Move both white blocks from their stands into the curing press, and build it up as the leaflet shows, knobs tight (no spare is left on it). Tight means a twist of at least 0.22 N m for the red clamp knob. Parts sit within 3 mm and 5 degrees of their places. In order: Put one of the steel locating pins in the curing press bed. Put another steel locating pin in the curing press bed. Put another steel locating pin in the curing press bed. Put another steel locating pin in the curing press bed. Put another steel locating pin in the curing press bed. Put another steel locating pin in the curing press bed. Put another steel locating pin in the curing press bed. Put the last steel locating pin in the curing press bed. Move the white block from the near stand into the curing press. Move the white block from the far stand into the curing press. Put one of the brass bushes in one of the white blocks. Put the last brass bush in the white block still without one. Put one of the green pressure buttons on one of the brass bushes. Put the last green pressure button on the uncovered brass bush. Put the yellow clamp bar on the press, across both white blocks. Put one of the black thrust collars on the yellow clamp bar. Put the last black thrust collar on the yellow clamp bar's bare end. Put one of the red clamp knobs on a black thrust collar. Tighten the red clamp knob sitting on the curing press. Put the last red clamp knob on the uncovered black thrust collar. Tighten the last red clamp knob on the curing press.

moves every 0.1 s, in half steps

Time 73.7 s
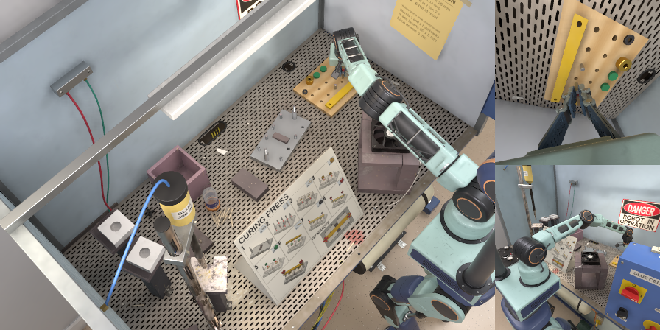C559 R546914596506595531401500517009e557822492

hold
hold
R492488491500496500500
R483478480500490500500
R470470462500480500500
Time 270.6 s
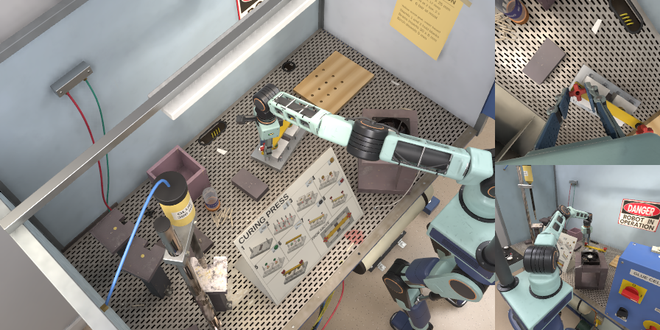C559 R473908515492600503483495598036e545818458

R503502500491590503500
R503502500493570501500
R503502500494540500500
hold
hold
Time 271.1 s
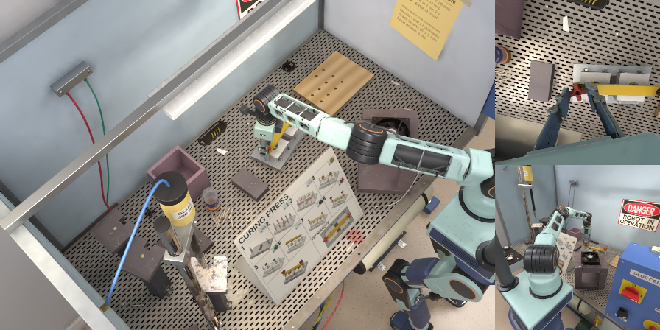C559 R474908515491600505526498597036e544818455

hold
R503502500496500499515
R503502500496500499510
hold
hold
R497498500500484500500
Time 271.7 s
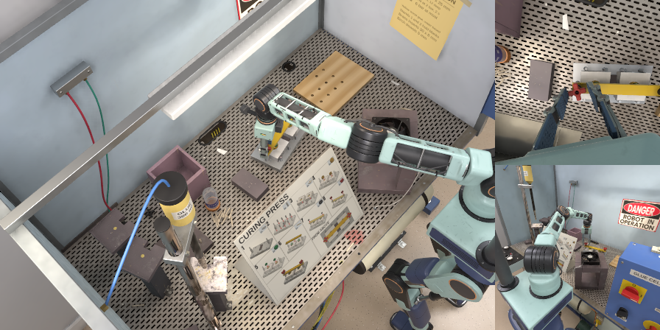C559 R474908515492600503526499597046e544819456

R499500501503458500500e500500503
R500500500504430499500
R500500500507408499500
R499498501508396497500
R500498500508390497500
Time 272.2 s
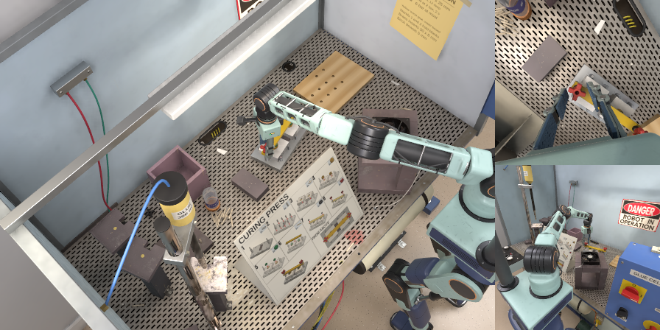C559 R474908515492600503458494590046e545817459

R499500499508390497500e506492503
R500500500510390499500
R499500499509392497500
R501498501508392497500
R500500500509392497500
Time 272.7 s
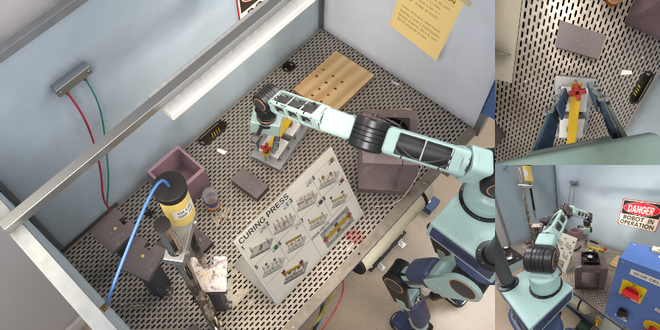C559 R474908515492600503401492509046e546815461

R500500500508392497500e506494506
R499500499508392497500
R500500500508390497500
R500498500508390497500
R501498501509392497500
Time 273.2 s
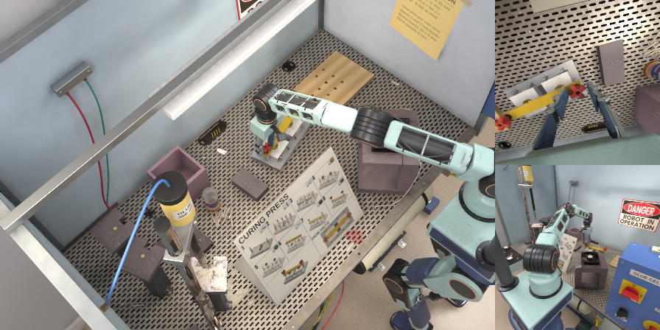C559 R474908515492600503443498418046e548812464

R500500500508392497500
R500500500510392499500
R500500500510392499500e506490509
R500500500508392497500
R500500500508390497500
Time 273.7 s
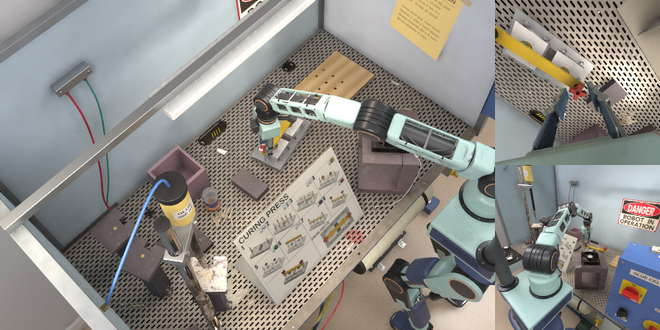C559 R474908515492600503541506409046e549810468

R500498500508390497500
R500498500509390497500
R500500500508392497500e506498511
R500500500510392499500
R500500500510390499500
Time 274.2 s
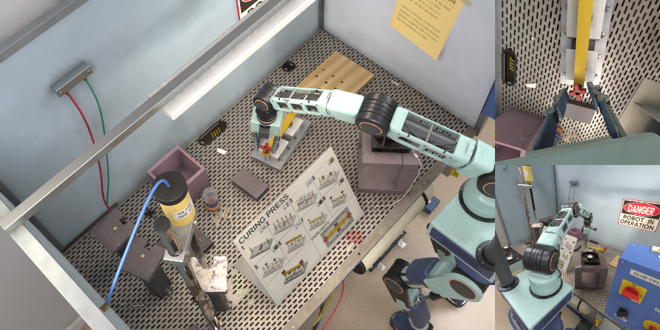C559 R474908515492600503597508479046e551809472

R499500501508400497500
R500500500507420499500
R500500500504446499500
R500500500501476499500
hold
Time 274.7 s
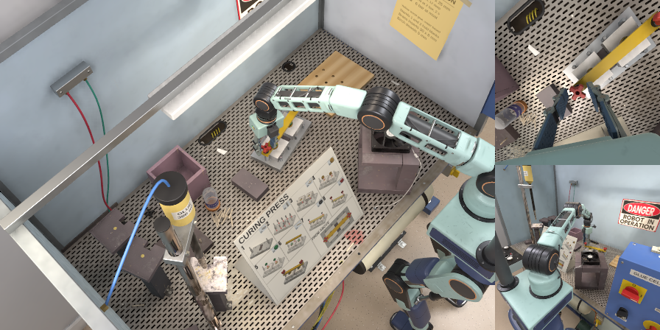C559 R474908515492600503586505551046e553809476

hold
hold
R500500500500500500460
R500500500500500500460
R500500500500500500460
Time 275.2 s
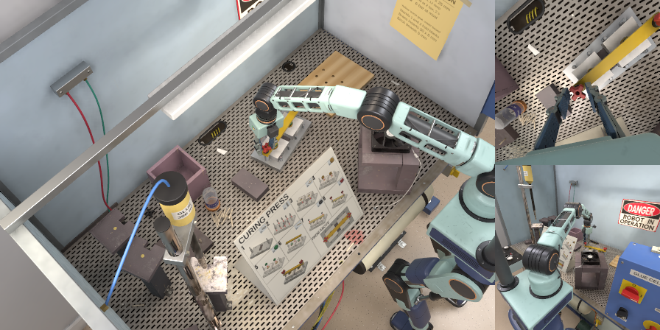C559 R474908515492600503586505551034e553809476

R500500500500500500461
hold
hold
R500500500499516501500
R500500500496542501500
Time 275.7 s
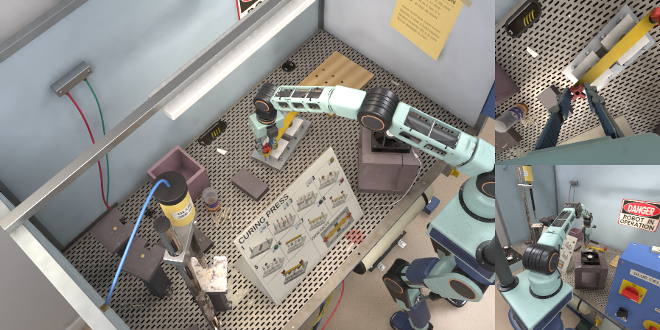C559 R474908515492600503590505543033e553809475

R500500500494570503500
R500500500490592504500e493500484
R500500500489606506500
R499500499489608506500
R499500499490608507500
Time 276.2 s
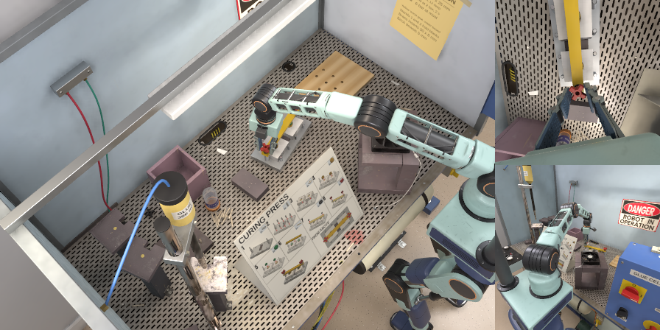C559 R474908515494600504589507454033e550810471

R499500499490610507500
R499500501490610507500
R499500501490608507500
R497500500491608506500
R497500500490610504500e492508480
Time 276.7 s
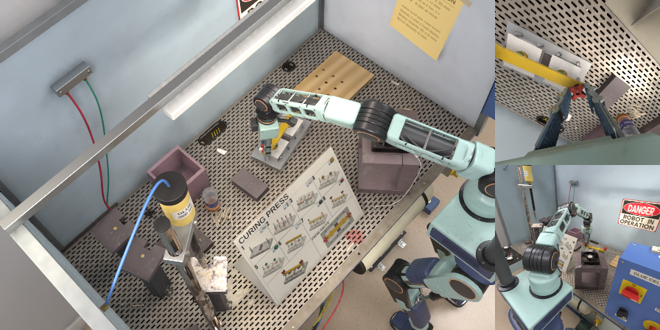C559 R474908515492600503505504400032e549810467

R497500500489610503500
R499500501489610503500
R499500501489608503500
R499500501487608504500
R499500501489608506500
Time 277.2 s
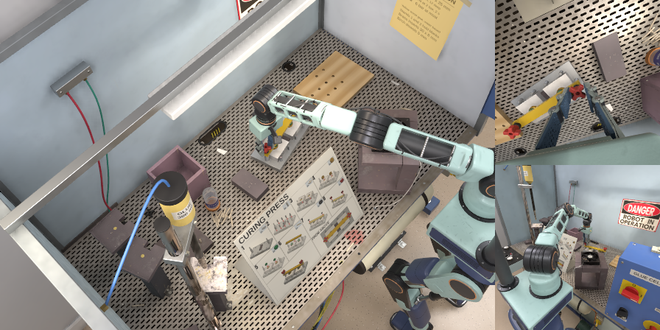C559 R474908515493600504417497444032e547813463

R499500501489610506500
R499500501487610507500e497506491
R500500503489610508500
R500500503490610507500
R500500503491608506500
